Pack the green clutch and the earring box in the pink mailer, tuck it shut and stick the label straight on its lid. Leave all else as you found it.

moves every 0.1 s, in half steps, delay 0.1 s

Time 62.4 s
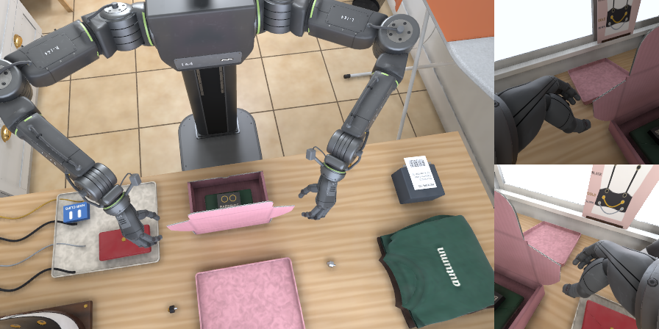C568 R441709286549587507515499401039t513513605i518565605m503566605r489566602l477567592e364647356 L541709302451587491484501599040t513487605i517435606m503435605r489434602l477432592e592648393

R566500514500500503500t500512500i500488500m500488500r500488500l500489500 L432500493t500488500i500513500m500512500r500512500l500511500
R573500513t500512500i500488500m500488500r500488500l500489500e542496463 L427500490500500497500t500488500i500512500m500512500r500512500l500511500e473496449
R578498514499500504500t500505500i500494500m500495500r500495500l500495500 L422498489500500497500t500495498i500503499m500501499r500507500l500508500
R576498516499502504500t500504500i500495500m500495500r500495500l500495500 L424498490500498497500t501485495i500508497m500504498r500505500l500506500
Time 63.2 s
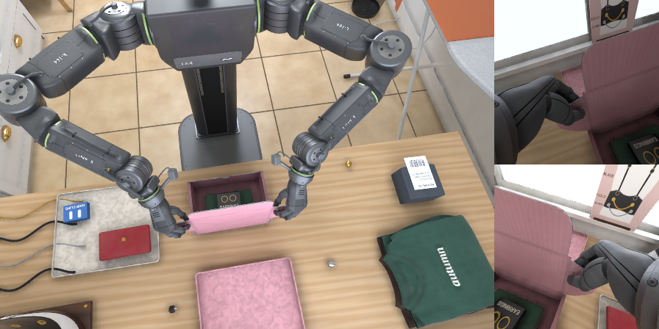C568 R460709290546589503507500400004t513531603i518547605m503549605r489549602l477551592e374648346 L522709299455589489475500597002t513466603i517453605m503451605r489451602l477449592e586648381

R504496507499550504500t501509497i500495498m500498499r500499500l500499500e529506481 L494496506500452497500t503482492i499511496r501504498l500505499
R503498509500550503500t501512495i499493497m500497498r500494500l500498499e533502479 L497496506500450497500t502486493i499509496m500504498r501505498l501503499e477502470
R503498509500550503500t501508497i500496499m500498499r501496499l501498499 L496496507500448497500t502489495i500507497m501503499r501504498
R503498509500550503500r501496498l501497499 L496498507501448496500t502492497i501504499m501501500r500501500
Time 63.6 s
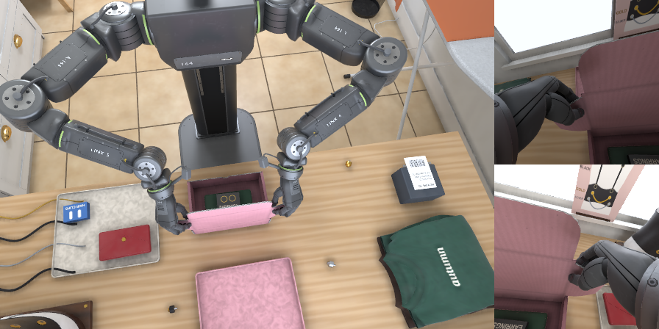C568 R461709290544590491480500402000t512533603i517544604m503547604r489548603l476550592e378650344 L521709300462589477450501587000t512465603i517455604m503453604r490452602l476451592e583650378

R501498507500552503500r501494498l501498500 L496498507503448497500t502495498i501502499m501500500l501502499
R503500509501552504500t502507498i500498499r501496498e556488471 L493500507503450497500t502496499i500501500e454488455
R504500510503552503500t502505499i499499500m500500501r500497499e566470473 L493500507503450497500t501497499m499499500r500502499l501502499e449470452
R504500510503550503500t502504499i499500500m500501501r501496498e574454473 L493498507503448497500i500501500l501502500e439452451
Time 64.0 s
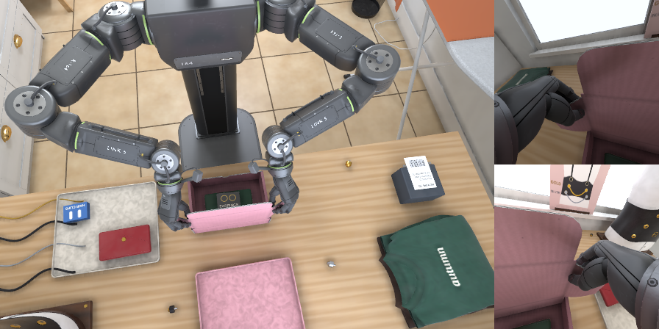C568 R461709290538590479453499412000t512532603i518543604m503547604r489547603l477550592e384650340 L520709300471590468428501569000t512467603i517455604m504453605r490452602l476450592e578650372

R504498507503550503500t502503499r500496498e580446476 L494498506504448499500t502496499l501501500e433446453
R504498507504550504500t501501500i500501500e584446480 L494498506504450499500m500502499e426442455
R503498506504546504500t501500500r500497499e581448486 L496498504506456497500l501503499e427444462
R503498506503538503500t501499500r501497499l500498499e572452491 L496498504503462497500m500502500e434450469
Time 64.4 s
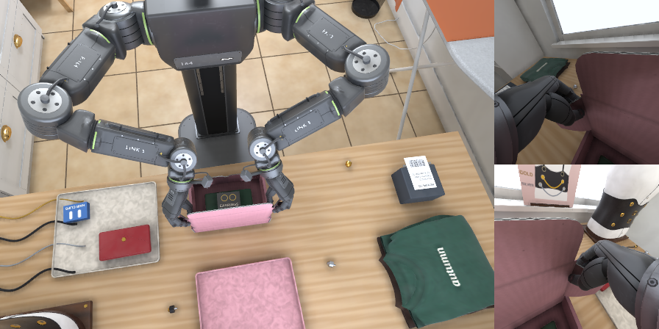C568 R461709291530591471431500428001t512532604i517545605m503548605r489548603l476550592e395642336 L520709300481591463412500547001t512466603i518454605m503452604r489451602l476449592e568642365

R501498504501528501500m500501500e557462495 L499496504503470497500m500501500e445462478
R501498504501520501500t501499500 L499496504501478499500r500502499
Rt501501500 Lt502497500e475484491
Rt501505499i500498500m500499500e517490500 Lt502498500
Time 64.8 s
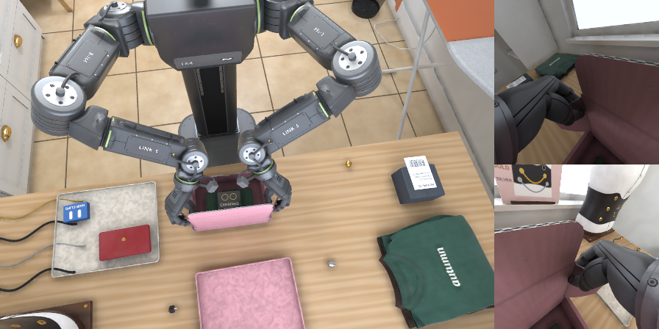C568 R462709291524591467420499439004t512530604i517545605m503548605r489547603l476550592e405635335 L520709301488591461405501532000t512466603i518454605m503452605r489451602l476450592e560635361

Rt501507498i500497499 Lt502499500
Rm500498499 Lt502500500i499500500r500501500
Rt501505499 Lt501501500m501500500l501502499
Rt501503500i501500500 Li500499500m500499500
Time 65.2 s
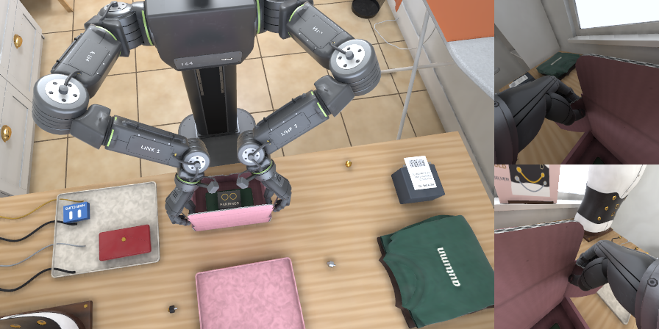C568 R462709291524592467420499440001t512532604i517544604m503547605r489547603l476550592e406634335 L520709301488591461405501531002t513468604i517454605m503452605r489451602l476450592e558634360

R500498503500498500500t501501500i500500501m500500501r500499499l500499500 L499500501503504500500l501501500e497494500
R499498504501490499500t500500499i499500500r500499500l500501500e494494503 L499500501501512501500t500499500i501500500m499500500r500500499l500500501e501488504
R497498503501480499500t500499500i499501500m500502501r500501500 L501498501501522501500t499500500i500499500m500499500r500499500l500499500
R494498503504468499500t500498500i500502500m500502500r500502500l500502500 L503498500501532501500t500501500r500498500l500499500
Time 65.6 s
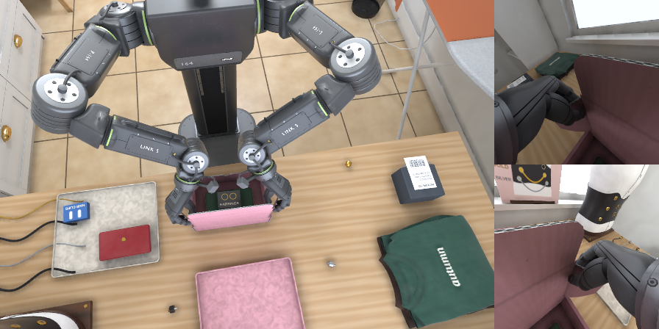C568 R462709291525592468422500438002t511531604i517544605m503547605r489548603l476551592e406634336 L520709301486592462406500534003t513468604i518454605m503452605r489451602l476449593e558633360

R493498501504460499500t500498500i500503500m500503500r500502500l500502500e456492512 L504498499503540503500t500503500i500497500m500497500r500498500l500498500
R491498503506454497500t501497500i500503500m500504500r500503500l500502500 L506498497503546503500t500503500i500497500m500497500r500497500l500498500
R490498504504452496500t501490500i500511500m500509500r501509499l500508499e432516516 L506498497504550504500t500510500i500490500m500491500r500492500l501493499e557520534
R486498505503452497500t502482500i500515501m500511500r501513499l501510499e419538517 L507498499503550503500t500514500i500485500m500488500r500489500l501487499e564534538
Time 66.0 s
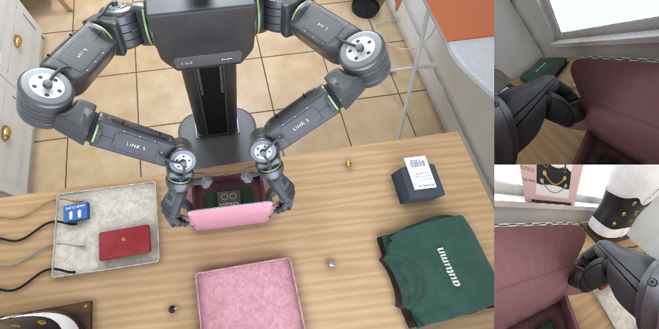C568 R461709292532592477437502422008t511528604i517547605m503551605r489551603l476555592e399632337 L520709300477592468416498554009t513471604i518451605m503449605r489448602l476446593e563632364

R479498504503452497500t501480500i500517501m500515500r500517499l501516499e410548522 L513498502503550503500t500518500i500482500m500486500r501486500l501483499
R469498505501450499500t501481500i500521500m500517500r500518499l499518499e410542531 L523498506501550504500t500519501i500481501m500485501r501484500l501482499e566532548
R459496506500450500500t500482500i501521500m500520500r500515500l500518497 L531496512501550501500t500520500i500481500m500483501r501485501l500484497e567530555
R453498509501450501500t500483500i500518500m500521500r500516500l500515495 L539496518500550500500t500517501i500481500m500481501r500482500l500486495e563524559
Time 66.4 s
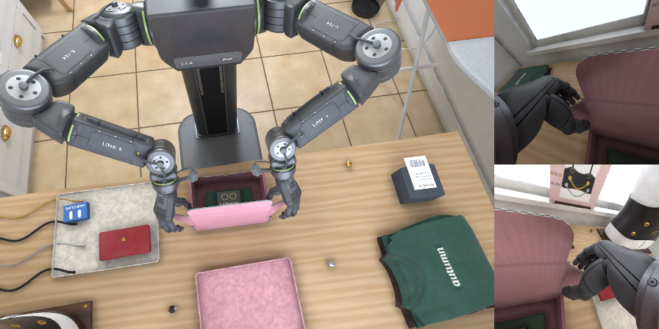C568 R458709292538592489461505408050t513506604i517569606m503569605r489571602l476574591e386638341 L522709300468592478435496576048t513491605i518430606m503432605r490431603l477426592e573636370

R452496510500450503500t500485499i500514499m500518500r500514500l500511495e426520544 L543496522501550499500t500516498m500481499r500484499l500491496e558522561
R449498510501452504500e430522545 L548498524503550497500t500511498m500487499e553520560
R447496512500452506500i500506498r500507500e435522545 L549498525501550496500i500496499r500492499l500494497e547524560
R446498510500452508500t500499500i500504499r500504500e444520543 L549498525502550493500l500496498e541522557
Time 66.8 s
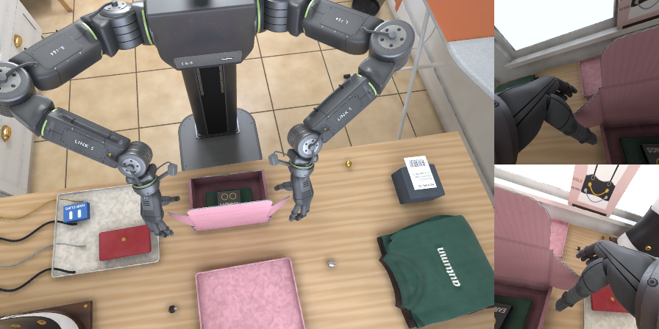C568 R450709294537593500488505401080t512490603i517586605m503589606r490587602l476587586e373641348 L529709304464593489459495591081t513509603i518414605m503412605r490413602l477415587e584640380

R450498512498450510500e454514539 L548498526500550492500t500501500e533516552
R455498510498450510500e461518535 L545498523502550490500e527518543
R459500509497452508500e468516528 L541498519500550492500e521518536
R465502506497452508500e478510521 L535500516499552490500
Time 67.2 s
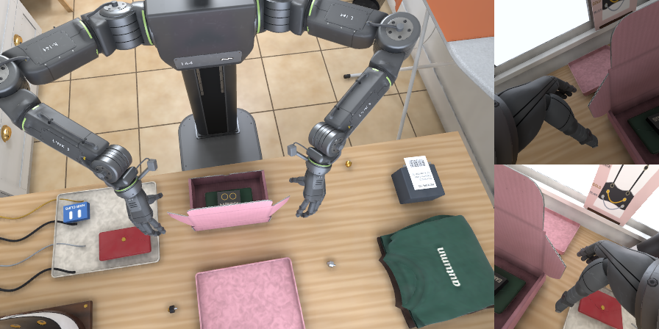C568 R441709296531595509515505401080t512489603i517590604m503590605r489590602l476588586e365644355 L537709308467594499485495599081t512511603i518411604m503411605r490410602l477412586e590643390

R469504505494452508500e484510515 L531502515499552490500
R473504504494450508500e491506508 L528504512497550489500
R477504502494450508500 L524504510496550490500
R479504501494450508500 L521504507496550490500
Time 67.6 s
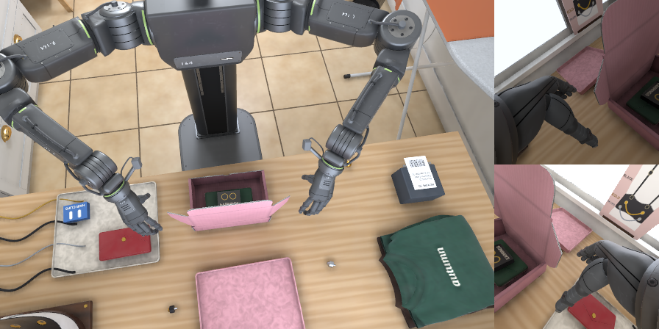C568 R436710297524596515541504409080t512489603i517590604m503590605r489590602l476588586e361646359 L542709310473596507513496599081t513511603i518411604m503411605r490410602l477412586e592645393

R482504501491452508500 L518506507496550490500
R483506500491452508500 L517506506493550490500
R484506501489452508500 L514506506492550491500
R487506501484452507500 L513506504489550491500
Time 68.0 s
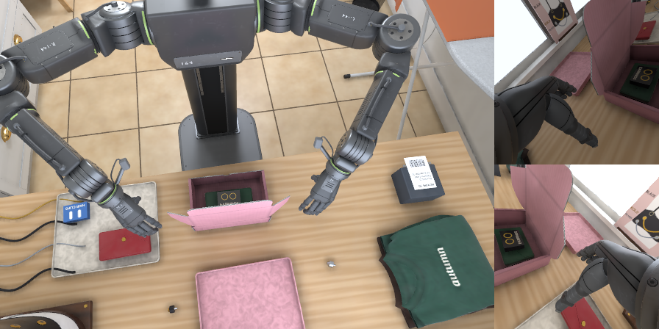C568 R433711297515598516564503423080t512489603i517590604m503590605r489590602l476588586e360647359 L546711311481597511540497592081t513511603i518411604m503410605r490410602l477412586e593648394

R489508503483454505500 L513508504486548488500
R490508501479454504500 L510508504482546490500
R492508500476456504500 L508508503479544490500
R494508500472458502500 L504508501475544491500
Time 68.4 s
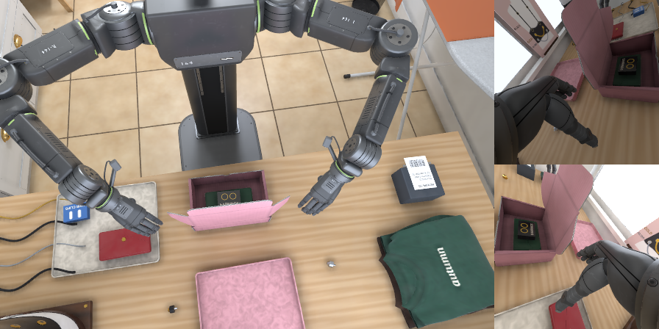C568 R431712296509599509582498443080t512489603i517590604m503590605r489590602l476588586e360650359 L548712311489599508563501578081t513511603i518411604m503410605r490410602l477412586e593652393

R496510499470460501500 L503510500472542491500
R499510499469462499500 L503510500470540492500
R499510499469462499500 L503510500469538494500
R499510499468462498500 L501510499468538492500
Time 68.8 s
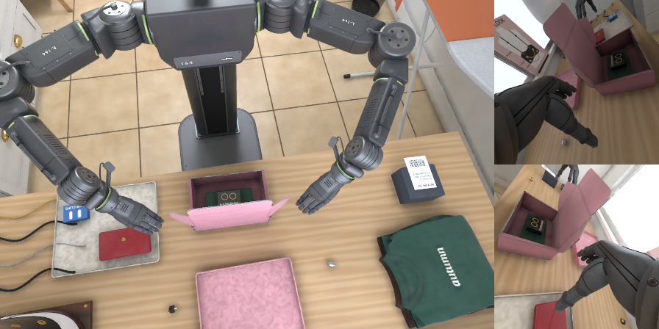C568 R430714295508600495593491464080t512489603i517590604m503590605r489590602l476588586e359653360 L549714311494600494580508560081t513511603i518411604m503410605r490410602l477412586e593655394

R499510499468462498500 L501510499466538494500e501520504
R499510499468462498500 L501512499468540492500e500518503
R499512499468462498500 L501510499466540494500e500520503
R499512499468462498500 L501512499468540492500e499520499
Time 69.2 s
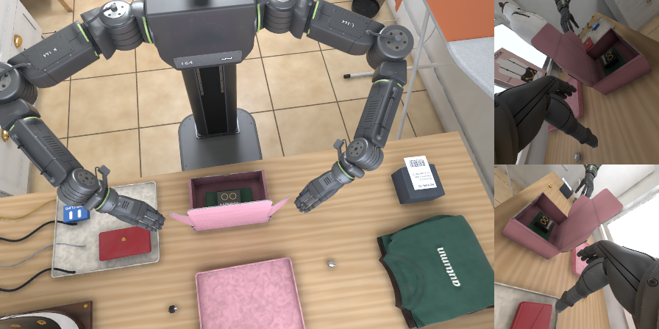C568 R430716294511597479598486487080t512489603i517590604m503590605r489590602l476588586e358657361 L549716310494597477591514539081t513511603i518411604m503410605r490410602l477412586e594658395

R499510499470464498500e501514499 L503510500469536494500
R499508499473470498500e501512499 L503510500473532495500
R497506500479476498500 L503506500479526495500
R499504501484482498500 L501506501484518498500
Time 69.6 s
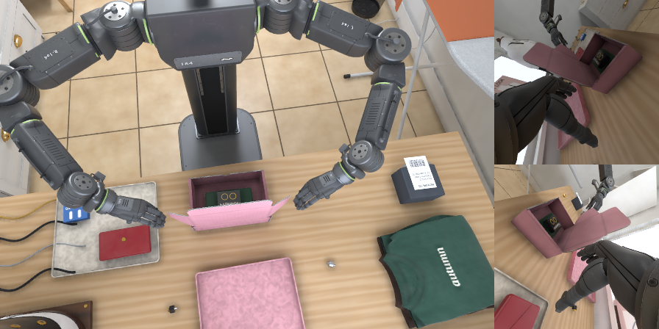C568 R430717293518592466598484508080t512489603i517590604m503590605r489590602l476588586e358660362 L549717309491592463597516517081t513511603i518411604m503410605r490410602l477412586e594661396

R499502501490488498500 L500502500490512498500
hold
hold
hold
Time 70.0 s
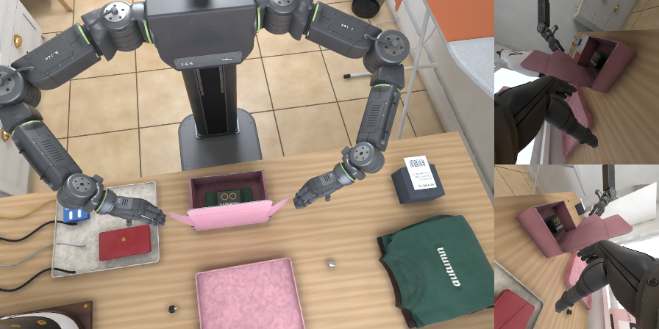C568 R430718293521590462597484516080t512489603i517590604m503590605r489590602l476588586e358661362 L549718308490590458598516509081t513511603i518411604m503410605r490410602l477412586e594663396

hold
R514498512496500501500 L483498505496500499500
R528500520492500500500 L467500512493500498500
R533500529 L459500520493500498500
R532500536499500499500 L461500526497500500500
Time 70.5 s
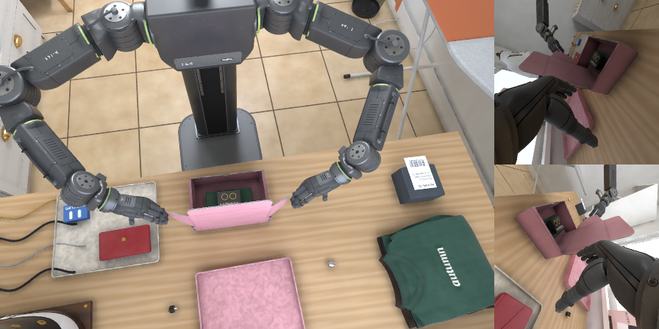C568 R433718295521589460597485516080t512489603i517590604m503589606r489590602l476588586e358661362 L546718309490589456598515509081t513511603i518411604m503411605r490410602l477412586e594663396

R529498539510500499500 L463498530507500504500
R530500540521498499500 L461500529518502507500
R536500537531498498500 L454500527530502510500m501499500
R545500535537496495500m501502499 L449500522535504513500i500498499e485496464
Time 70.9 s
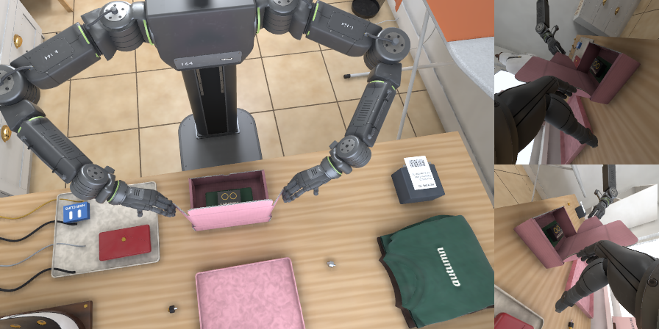C568 R438718301521591465597483515080t512489603i517587605m503589606r489590602l476588586e357660362 L540718314488591461598517510081t513511603i518413605m503411605r490410602l477412586e594663398

R549500528538496494500i501503499 L447500515535504516500i500497499e481498457
R551500521537496492500 L446502507534504518500i500496499m500499500
R545500512530498493500i501504498 L453502501528502515500i500497499
R534500506523498495500 L465502498521502510500i500499500m500497499
